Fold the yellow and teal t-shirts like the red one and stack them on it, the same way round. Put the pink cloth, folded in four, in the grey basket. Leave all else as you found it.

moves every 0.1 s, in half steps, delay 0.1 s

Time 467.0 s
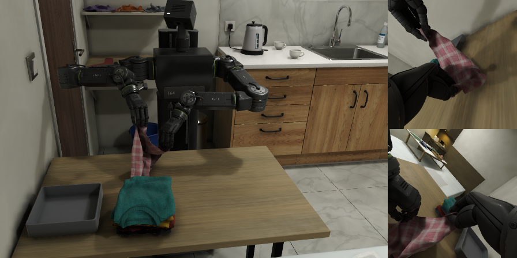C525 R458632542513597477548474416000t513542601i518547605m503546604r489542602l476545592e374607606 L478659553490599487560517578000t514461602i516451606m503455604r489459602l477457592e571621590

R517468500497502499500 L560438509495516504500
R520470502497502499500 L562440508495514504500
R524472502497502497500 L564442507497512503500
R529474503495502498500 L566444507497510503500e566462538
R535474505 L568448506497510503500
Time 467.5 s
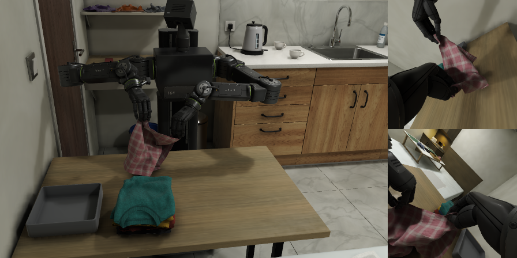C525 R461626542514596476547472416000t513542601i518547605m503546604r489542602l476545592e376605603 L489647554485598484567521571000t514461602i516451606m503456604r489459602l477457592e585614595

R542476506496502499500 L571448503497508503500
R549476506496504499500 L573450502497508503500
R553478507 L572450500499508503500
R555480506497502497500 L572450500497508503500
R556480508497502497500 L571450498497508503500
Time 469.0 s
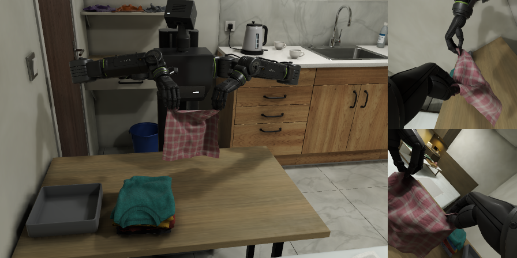C525 R487615544515594470543466416000t513542601i518547605m503546604r489542602l476545592e395594584 L527617552476595482576530558000t514461602i516450606m503455604r489459602l477457592e610603619

R508494504e508482499 L513482500
Re503488501
hold
hold
hold
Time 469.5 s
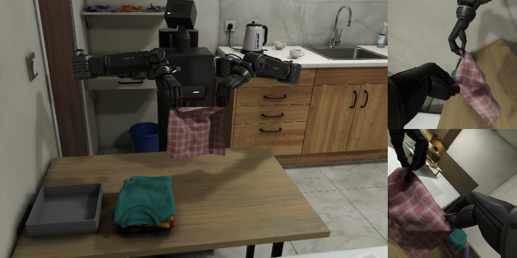C525 R489614544515594470543466416000t513542601i518547605m503546604r489542602l476545592e396591584 L530614552475595482576531557000t514461602i516450606m503455604r489459602l477457592e610603620

hold
hold
L499500503
L497500503
R498500501
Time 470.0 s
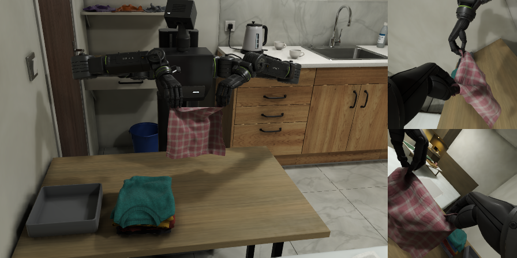C525 R489614544515594470543466416000t513542601i518547605m503546604r489542602l476545592e396591584 L530614552476595482576531557000t514461602i516450606m503455604r489459602l477457592e610603620

hold
hold
hold
R499498503
hold
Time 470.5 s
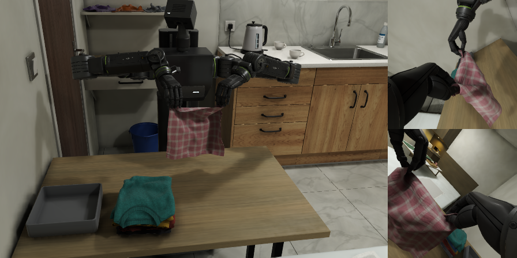C525 R489614544515594470543466416000t513542601i518547605m503546604r489542602l476545592e396591584 L529614552476595482576531557000t514461602i516450606m503455604r489459602l477457592e610603620

hold
hold
hold
hold
hold
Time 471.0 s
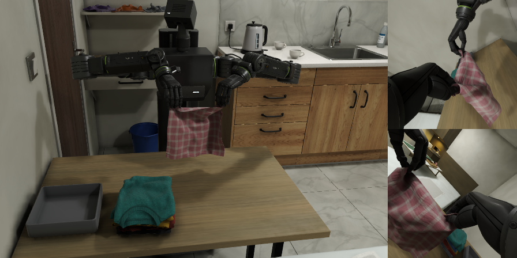C525 R489614544515594470543466416000t513542601i518547605m503546604r489542602l476545592e396591584 L529614552476595482576531557000t514461602i516450606m503455604r489459602l477457592e610603620

hold
R500500500 L502500499
R503500497 L503500497497500499500
R507500491497502499500 L507500491497498499500
R512500485 L512498487495498498500
R516500480497504499500 L516500480494496496500
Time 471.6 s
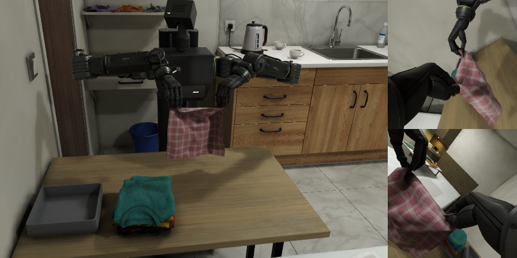C525 R489614544515594470543466416000t513542601i518547605m503546604r489542602l476545592e397591583 L530614551476595481576531557000t514461602i516450606m503455604r489459602l477457592e610603620

R521500474 L521500474492496494500
R525500468497504499500 L525502468491494493500
R525500464496504499500 L526502465488494491500
R524502460495506498500 L527502461488492491500
R523504458 L525504462488492491500
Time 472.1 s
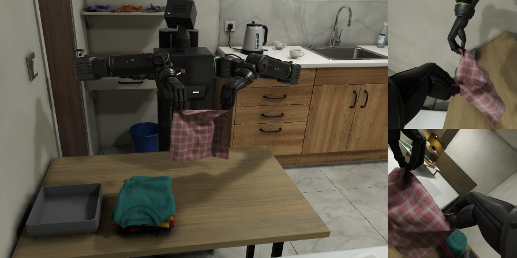C525 R493614538515593468541464416000t513542601i518547605m503546604r489542602l476545592e401591580 L534614546480595476575531558000t514461602i516450606m503455604r489459602l477457592e610603620

R522506459497504497500 L522504460488492491500
R519506457495504498500 L518506460488492491500e492494488
R515506457495506498500 L515506459488494491500
R511506458e519504489 L511506458488494491500
R510508454496504499500e518506490 L510508454490494489500
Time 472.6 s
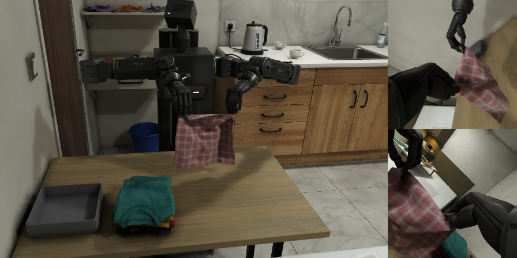C525 R497616529515592465537462415000t513542601i518547605m503546604r489542602l476545592e407593577 L539616537487594468574531560000t514461602i516450606m503455604r489459602l477457592e609603618

R508510451496504499500e518508490 L506508451490492489500
R508514449496504499500e521510488 L508514449492492488500
R507516447495504498500 L506516449492492488500
R506520451 L504520452492492488500
R506522458497504497500 L505522458492492488500
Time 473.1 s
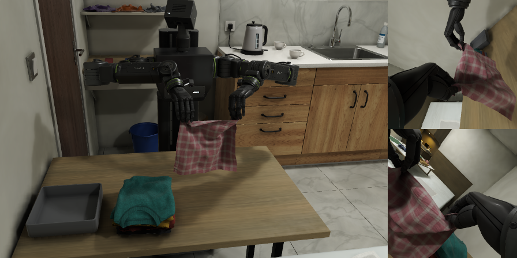C525 R499618519515592463535460415000t513542601i518547605m503546604r489542602l476545592e411594575 L541618527495592462574529561000t514461602i516450606m503456604r489459602l477457592e605602613

R503526473497504499500 L503524471490492491500
R502526489 L500526489491494493500
R500532506497502499500 L498532507493496492500
R496536520 L495536523494496494500
R493538530 L494538532496498495500
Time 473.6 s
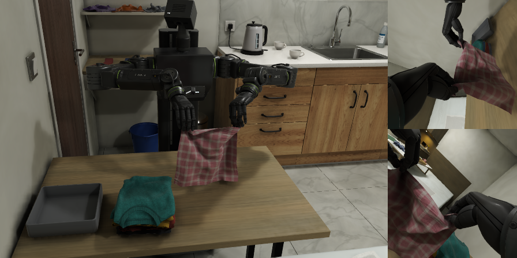C525 R500623514515591461533458415000t513542601i518547605m503546604r489542602l476545592e413598573 L541623521503590457573528563000t514461602i516450606m503456604r489459602l477457592e604604611

R494538536500500500500 L492538537497500497500
R494536538503500501500e491510503 L492536539499502496500
R492534539 L492536539501502497500
R492532539505500502500 L492532539501502497500
R492530539 L493532541503502497500
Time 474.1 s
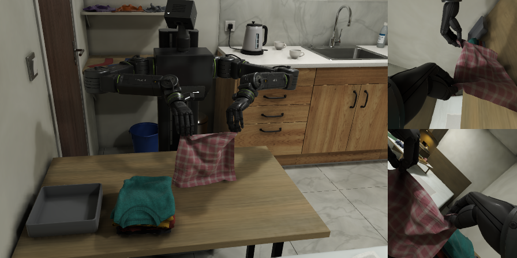C525 R499631520515591461532459415000t513542601i518547605m503546604r489542602l476545592e410601574 L540631528505589455573527563000t514461602i516450606m503456604r489459602l477457592e607607615

R493532541505500502500 L493532541503504497500
R493532541505500502500 L493530541
R493530541505500502500 L493530541
R492530539505500502500 L493532541504504499500
R495532540 L493532541e510502516
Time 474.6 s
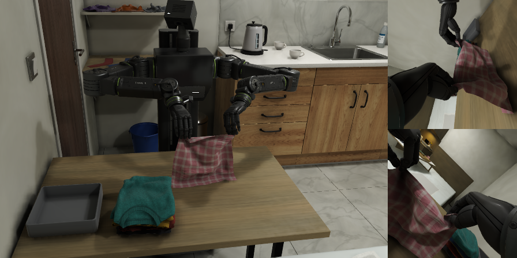C525 R498637527514592464533462414000t513542601i518547605m503546604r489542602l476545592e408603575 L539637535506590456575525562000t514461602i516450606m503456604r489459602l477457592e609610618

R494532538505500502500 L492532539504504499500e510502516
R494532538505500502500 L492530539504504499500e510504516
R492530539507500502500 L492530539504504499500e507514514
R492532539507500502500 L494532538504504499500e507512514
R492532539507500502500 L494532538504504501500
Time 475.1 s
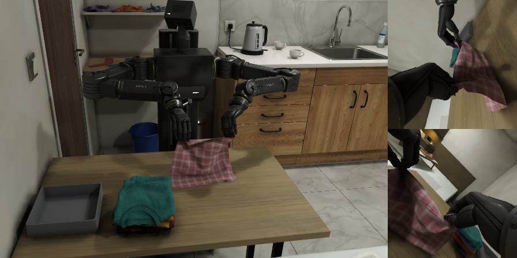C525 R497643534512594467534465413000t513542601i518547605m503546604r489542602l476545592e407606575 L538643543506591458576523560000t514461602i516450606m503456604r489459602l477457592e611611622

R494532538505500502500 L492532539506504500500
R494532538505500502500 L494532538
R494532538508500504500e502506499 L492532539506504500500
R492532539508500504500e502496499 L494532538508504504500
R494530536508500504500e506484498 L494530538
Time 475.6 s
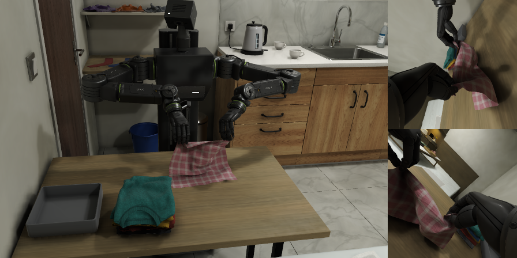C525 R496650542511595471534469411000t513542601i518547605m503546604r489542602l476545592e406609575 L537650550505592461578521559000t514461602i516450606m503456604r489459602l477457592e613613625

R495526535508500504500e503476497 L495528535508502506500
R496522531508500504500e505476496 L494522532
R494518525507500502500e506476498 L496518525506502504500
R496514518e506480498 L496514518
R496508512504500501500e508482499 L498508513
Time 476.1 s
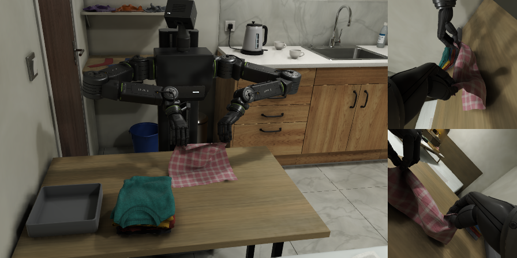C525 R495655548509597476535474410000t513542601i518547605m503546604r489542602l476545592e407605575 L536655556502594465578521559000t514461602i516450606m503456604r489459602l477457592e614615628

R498504507503500501500e504490499 L498504507
R499500504e504492499
L499500503
hold
R499500503
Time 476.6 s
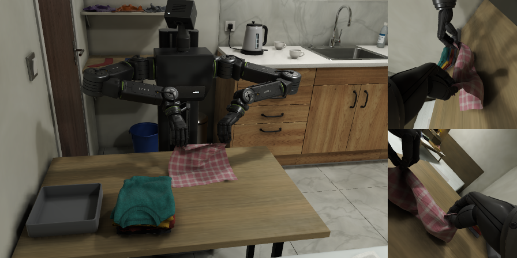C525 R494656550509597478535476409000t513542601i518547605m503546604r489542602l476545592e408603575 L536656558501594466578521559000t514461602i516450606m503456604r489459602l477457592e615616629

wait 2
R498500501 L500498500
R499500496 L499500496503500501500
R499500490 L499500492503502501500
R499502484 L499502485504504501500
R500504477500502500500 L501504478505504502500
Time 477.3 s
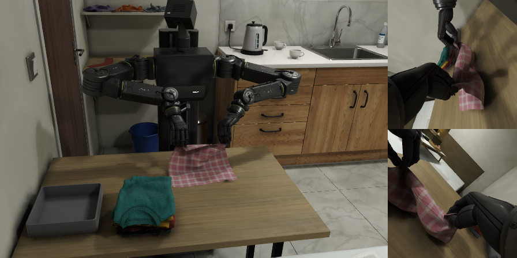C525 R494657549508597478535476409000t513542601i518547605m503546604r489542602l476545592e408603575 L536657557500594467579520558000t514461602i516450606m503456604r489459602l477457592e614615629

R499508473 L501506472507506502500
R501510466500504500500 L501508468508506504500
R500512464 L503510465510508503500
R499514462498504501500 L502514463510508503500
R499516462 L502516463510508503500
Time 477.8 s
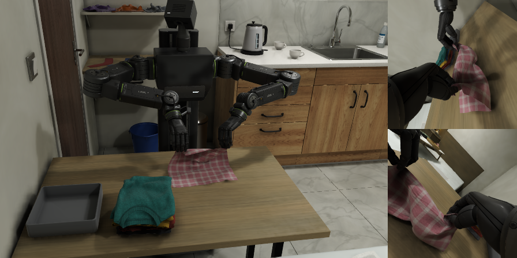C525 R495659542508597478533476409000t513542601i518547605m503546604r489542602l476545592e409604574 L536659551497596472581519556000t514461602i516450606m503456604r489459602l477457592e613615625

R498518465497504499500e511508496 L503518465509510501500
R498518465499504498500 L503518467509510501500
R498520465500504500500 L503520467511512500500
R499522466500504500500 L501522468511512500500
R497526467 L502526470510512499500
